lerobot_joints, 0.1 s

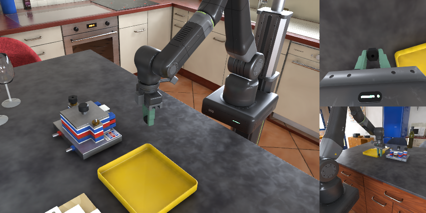R joints 5 39 83 0 58 -162, 565 -107 68, 0 -1 -100, 39 92 0, 28. Torso joints 529. Base. Camera 1164 431 628, -66 -54 -53, -65 76 4
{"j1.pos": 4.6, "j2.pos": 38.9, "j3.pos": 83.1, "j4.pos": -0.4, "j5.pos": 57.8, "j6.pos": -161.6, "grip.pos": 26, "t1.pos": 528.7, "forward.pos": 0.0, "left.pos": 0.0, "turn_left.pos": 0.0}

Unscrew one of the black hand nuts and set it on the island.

{"j1.pos": 4.6, "j2.pos": 41.9, "j3.pos": 84.7, "j4.pos": -0.4, "j5.pos": 53.1, "j6.pos": -161.6, "grip.pos": 0, "t1.pos": 528.8, "forward.pos": -0.1, "left.pos": -0.1, "turn_left.pos": 0.0}
